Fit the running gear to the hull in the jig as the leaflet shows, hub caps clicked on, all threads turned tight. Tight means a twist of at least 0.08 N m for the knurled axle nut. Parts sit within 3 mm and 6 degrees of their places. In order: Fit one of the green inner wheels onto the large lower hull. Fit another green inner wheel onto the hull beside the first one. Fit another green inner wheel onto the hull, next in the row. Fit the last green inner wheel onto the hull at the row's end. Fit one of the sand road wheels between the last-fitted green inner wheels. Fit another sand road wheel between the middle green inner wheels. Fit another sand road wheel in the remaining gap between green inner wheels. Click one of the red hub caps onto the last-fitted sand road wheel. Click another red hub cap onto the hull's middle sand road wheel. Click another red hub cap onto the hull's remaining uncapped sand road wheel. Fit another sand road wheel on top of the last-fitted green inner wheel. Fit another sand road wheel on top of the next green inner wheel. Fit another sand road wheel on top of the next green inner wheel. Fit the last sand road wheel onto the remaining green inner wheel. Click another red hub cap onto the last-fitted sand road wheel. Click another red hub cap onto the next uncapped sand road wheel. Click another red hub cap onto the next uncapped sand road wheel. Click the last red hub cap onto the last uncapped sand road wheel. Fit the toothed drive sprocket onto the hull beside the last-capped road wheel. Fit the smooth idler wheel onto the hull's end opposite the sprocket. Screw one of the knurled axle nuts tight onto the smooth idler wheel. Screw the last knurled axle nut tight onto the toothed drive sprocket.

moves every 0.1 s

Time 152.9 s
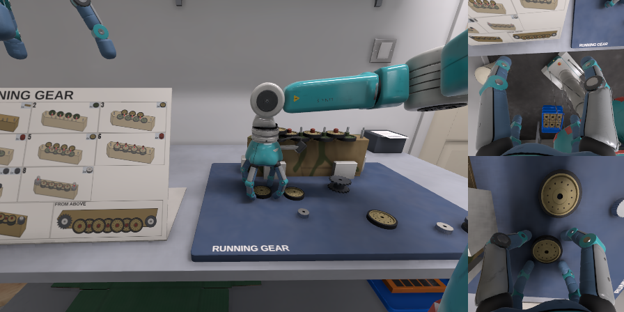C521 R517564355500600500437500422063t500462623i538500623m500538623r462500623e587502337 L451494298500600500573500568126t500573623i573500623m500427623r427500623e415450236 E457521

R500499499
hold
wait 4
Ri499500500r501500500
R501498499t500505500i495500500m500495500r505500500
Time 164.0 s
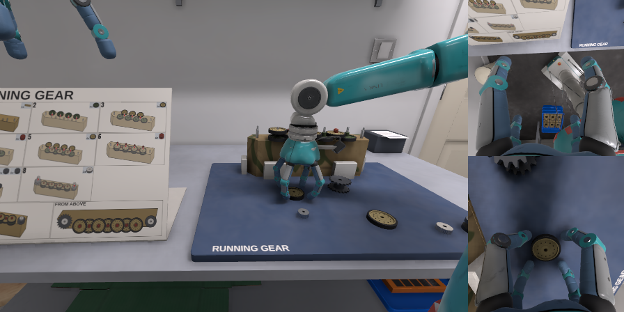C521 R537563353500600500430499428062t500462623i538500623m500538623r462500623e603489331 L451494298500600500573500568126t500573623i573500623m500427623r427500623e415450236 E457521

R500504499
R501504499
R501503499
R501499499
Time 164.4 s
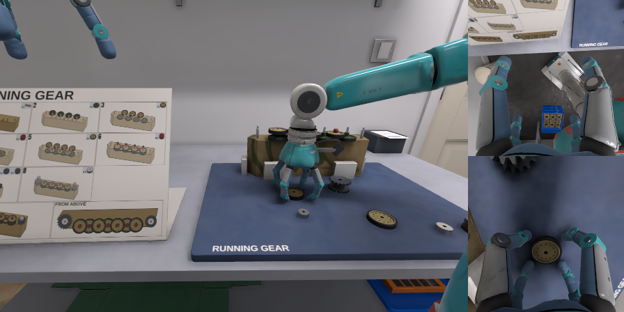C521 R537564353500600500430500428062t500462623i538500623m500538623r462500623e603491331 L451494297500600500573500568126t500573623i573500623m500427623r427500623e415450236 E457521

hold
R500499500
hold
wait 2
Rt500505500i495500500m500495500r505500500
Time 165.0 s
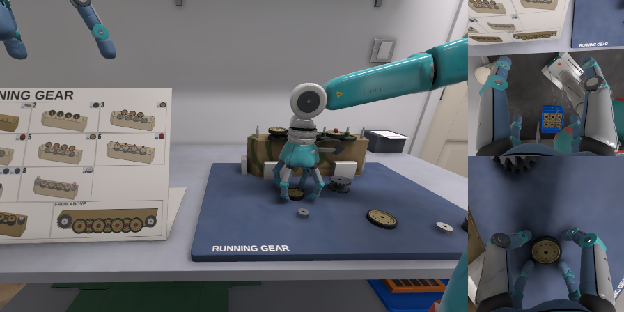C521 R537564353500600500430500428062t500462623i539500623m500538623r462500623e603490331 L451494298500600500573500568126t500573623i573500623m500427623r427500623e415450236 E457521

R501498500
Rt500505500m500495500
Rt500505500i495500500m500495500r505500500
R500498499t500505500i495500500m500495500r505500500
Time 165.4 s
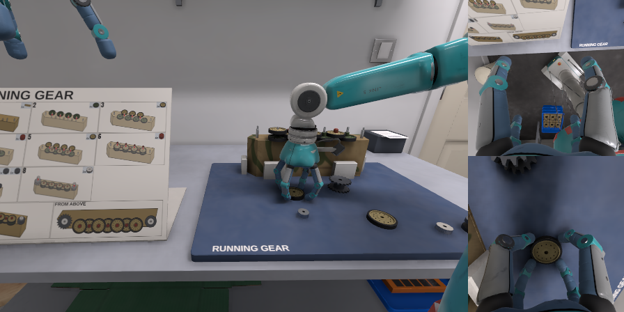C521 R537564353500600500430500428049t500469623i533500623m500531623r468500623e603490331 L451494298500600500573500568126t500573623i573500623m500427623r427500623e415450236 E457521

Rt500505500i495500500m500495500r505500500
Rt500505500i495500500m500495500r505500500
Rt500499500i495500500m500500499r501500500
Rt500502499i498500499m500497499r502500499
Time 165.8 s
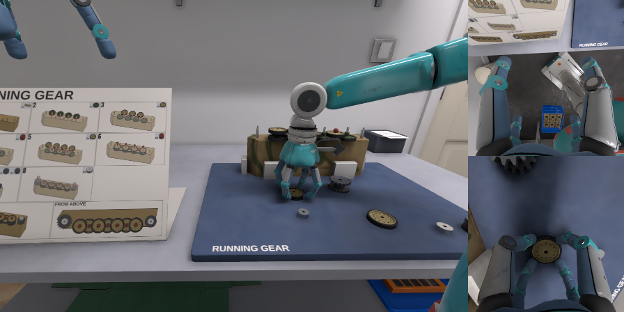C521 R537564353500600500430500428047t500470624i529500623m500530623r470500623e603490331 L451494298500600500573500568126t500573623i573500623m500427623r427500623e415450236 E457521

Rt500507497i493500497m500491497r508500497
Rt500511496i488500495m500485495r515500495
Rt500512496i485500495m500483494r516500494
hold
Rr515500495
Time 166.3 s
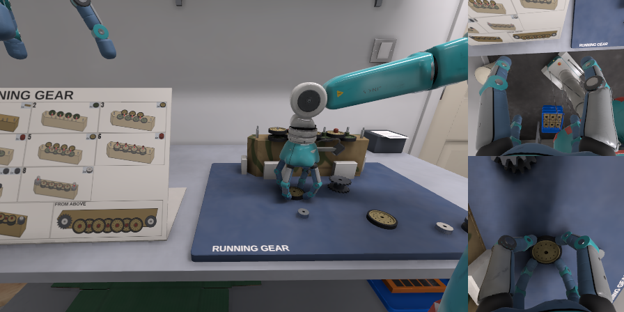C521 R537564353500600500430500428043t500472623i528500622m500529623r471500622e603490331 L451494298500600500573500568126t500573623i573500623m500427623r427500623e415450236 E457521

hold
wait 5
R500494499
R501487500
R503477502
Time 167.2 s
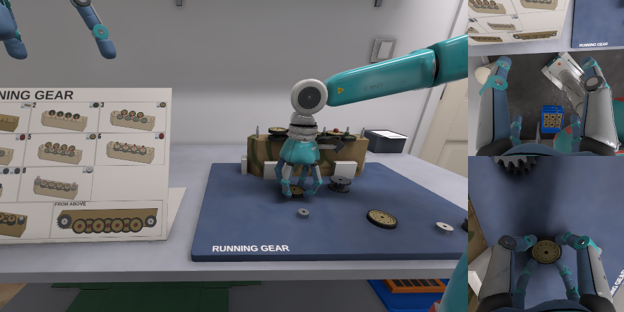C520 R538561354500600500429499429043t500472623i528500622m500529623r471500623e605487331 L451492300500600500574500567126t500573623i573500623m500427623r427500623e414448239 E457521

R505469505
R508461509
R511456512
R513453513
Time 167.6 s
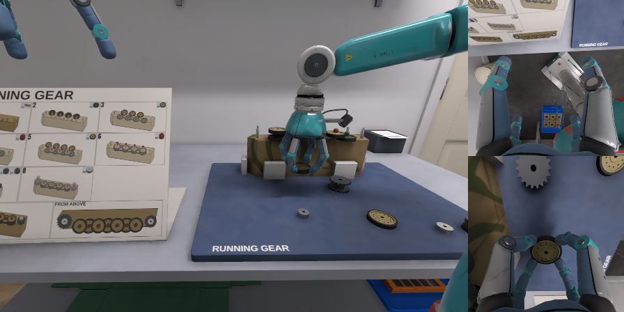C521 R540546357500600500430500428043t500472623i528500622m500529623r471500623e606477330 L451494298500600500573500568126t500573623i573500623m500427623r427500623e415450236 E457521

R514454514
R517457517
R521462521
R527473527
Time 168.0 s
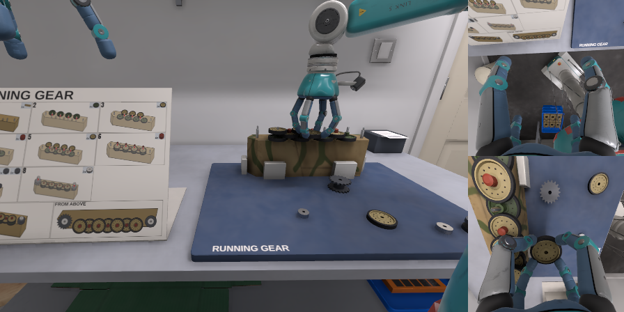C521 R548528364500600499430500428043t500472623i528500622m500529623r471500623e608463326 L451494298500600500573500568126t500573623i573500623m500427623r427500623e415450236 E457521

R531483532
R529491530
R524496523
R517500516
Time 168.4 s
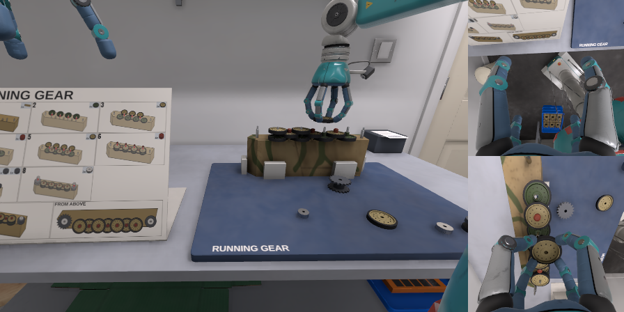C520 R561521378499600499429499429043t500472623i528500622m500529623r471500623e610459325 L451492300500600500574500567126t500573623i573500623m500427623r427500623e414448239 E457521

R510503509
R505504504500500500500
R501504501
R500503500
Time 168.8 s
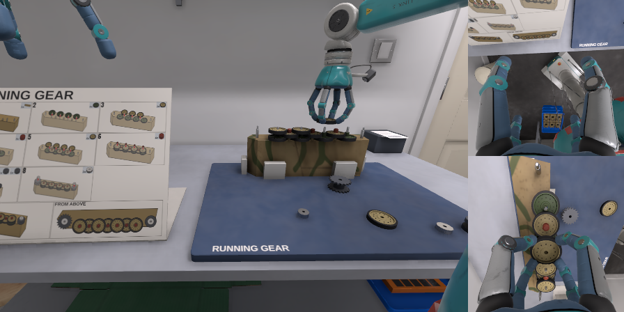C521 R562525380499600498430499428043t500472623i528500622m500529623r471500623e609463325 L451494298500600500573500568126t500573623i573500623m500427623r427500623e415450236 E457521

R500502499
hold
hold
hold
R500499500
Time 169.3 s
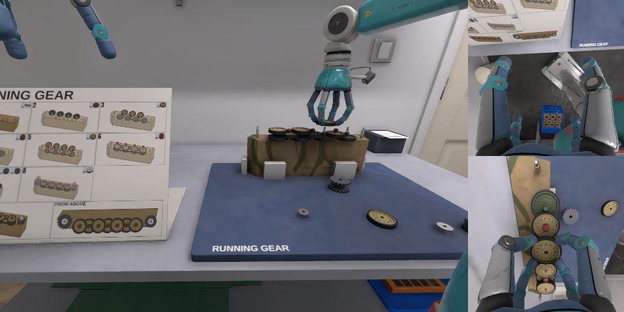C521 R562526379500600499430499428043t500472623i528500622m500529623r471500623e609463325 L451494298500600500573500568126t500573623i573500623m500427623r427500623e415450236 E457521

R500501500
R500502500
R501503500
R501504500
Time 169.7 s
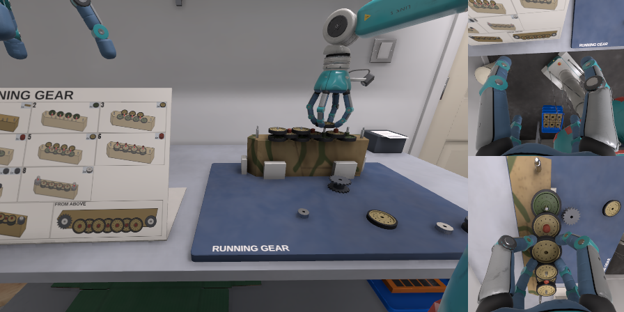C521 R562528380500600499430499428043t500472623i528500622m500529623r471500623e608464325 L451494298500600500573500568126t500573623i573500623m500427623r427500623e415450236 E457521

R501505499
R500505499
R501505500
R501504500
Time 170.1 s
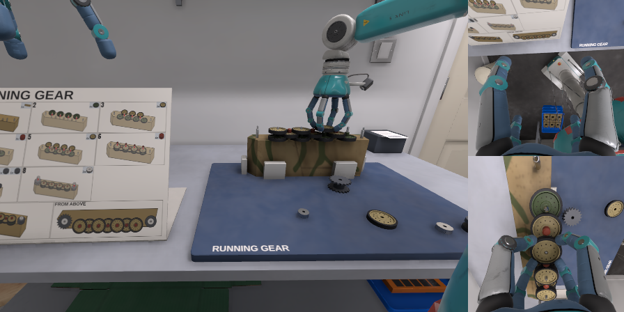C521 R562530380499600499430499428043t500473623i528500622m500529623r471500623e609465326 L451494298500600500573500568126t500573623i573500623m500427623r427500623e415450236 E457521

R501504500
R501504500m499484495
hold
hold
R501499499t500508498i489500497m499488497r511500497
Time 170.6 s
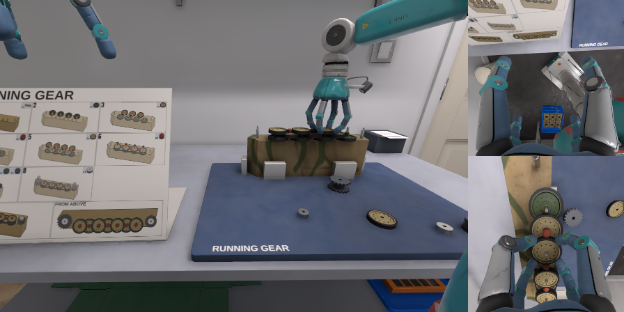C521 R562531380499600499430499428043t500473623i528500622m500529623r471500623e609466326 L451494298500600500573500568126t500573623i573500623m500427623r427500623e415450236 E457521

R501498499t500503499i496500499m500496499r504500499
Rt500499500i501500500m500501500r499500500
R501498500t500498500i502500500m500502500r498500500
R501493499t500497500i503500500m500503500r497500500
R501488497t500496500i504500500m500504500r496500500
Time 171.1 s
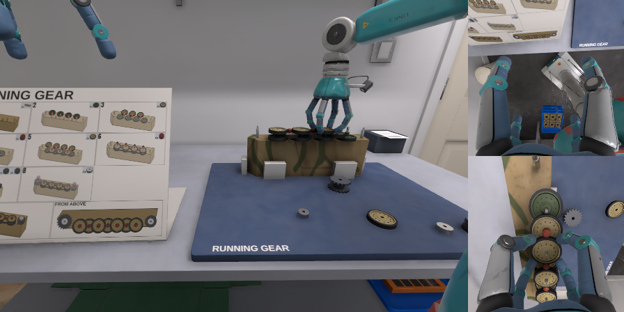C521 R562530380500600499430499428049t500470623i530500623m500532623r468500623e609465326 L451494298500600500573500568126t500573623i573500623m500427623r427500623e415450236 E457521

R503484487t500492500i507500500m500507500r493500500
R505484475i506500500m500505500r495500500
R507494464i505500500
R510507456501500500500
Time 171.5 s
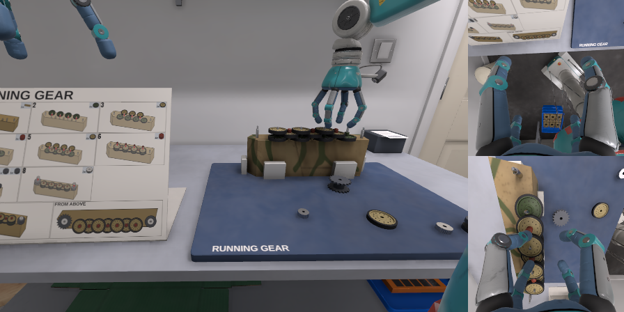C521 R564526370500600499430499428062t500462623i537500623m500537623r463500623e608448318 L451494297500600500573500568126t500573623i573500623m500427623r427500623e415450236 E457521

R511520456r499500500
R510529459
R509533462
R509534462
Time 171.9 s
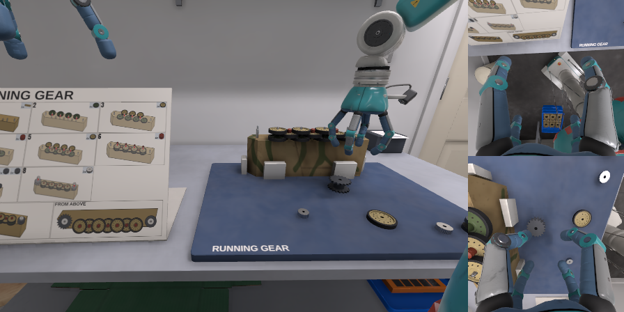C521 R568538352500600500430500428062t500462623i538500623m500538623r462500623e605436312 L451494298500600500573500568126t500573623i573500623m500427623r427500623e415450236 E457521

R509534461500500499500e499503503
R509532463e501507506
R508529466
R506525471
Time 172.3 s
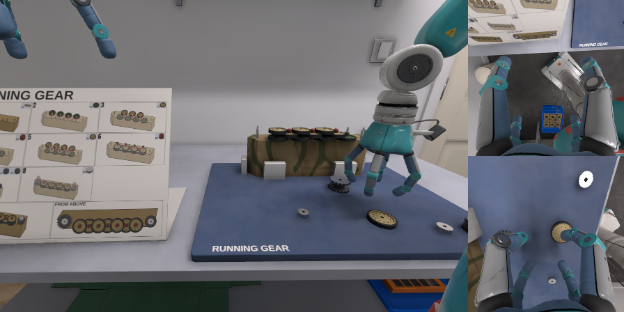C521 R572553336501600500430500428062t500462623i538500623m500538623r462500623e605438314 L451494298500600500573500568126t500573623i573500623m500427623r427500623e415450236 E457521

R504520478
R503514486
R502509493
R501505498
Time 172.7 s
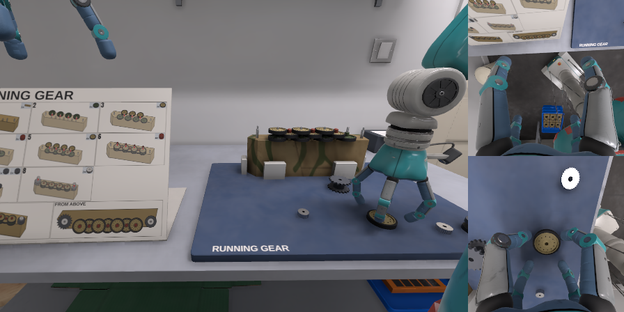C521 R573560329500600500430500428062t500462623i538500623m500538623r462500623e606443317 L451494297500600500573500568126t500573623i573500623m500427623r427500623e415450236 E457521

hold
hold
hold
R501500500
R502502499
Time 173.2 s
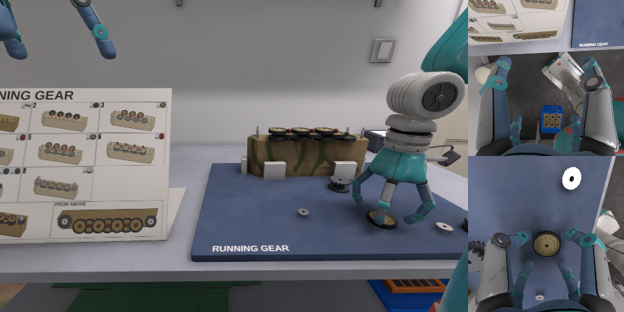C521 R573561329501600500430501428062t500462623i538500623m500538623r462500623e607444317 L451494298500600500573500568126t500573623i573500623m500427623r427500623e415450236 E457521

R503503499
R502503499
R501503499
R500503499
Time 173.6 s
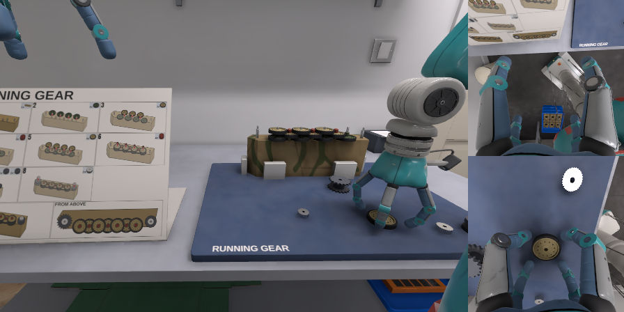C521 R574563329501600500430501428062t500462623i538500623m500538623r462500623e608446318 L451494298500600500573500568126t500573623i573500623m500427623r427500623e415450236 E457521

R500504500499500500500
R500504500
R501503500
R501503499
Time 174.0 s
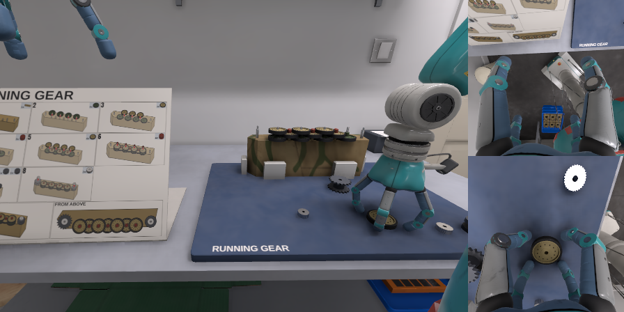C521 R574565329501600499430500428062t500462623i538500623m500538623r462500623e609448318 L451494297500600500573500568126t500573623i573500623m500427623r427500623e415450236 E457521

R500502499
R500498499
Rm500501500
R500499500
hold
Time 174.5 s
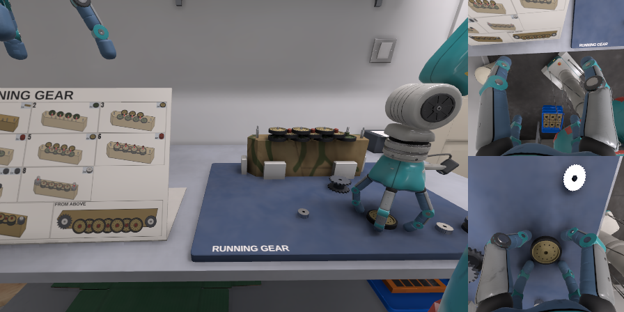C521 R574565329501600499430500428063t500462623i538500623m500538623r462500623e609448318 L451494298500600500573500568126t500573623i573500623m500427623r427500623e415450236 E457521

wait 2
Rt500505500i495500500m500495500r505500500
hold
Rt500505500m500495500
Rt500505500i495500500m500495500r505500500
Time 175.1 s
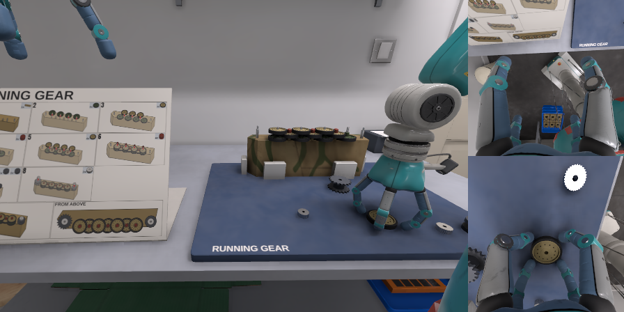C521 R574565329501600499430500428054t500467623i534500623m500534623r466500623e609448318 L451494298500600500573500568126t500573623i573500623m500427623r427500623e415450236 E457521

Rt500505500i495500500m500495500r505500500
Rt500505500m500495500r505500500
Rt500505500i496500500m500495500r505500500
Rt500499500i495500500m500501500r499500500
Rt500503499i496500499m500495499r504500499
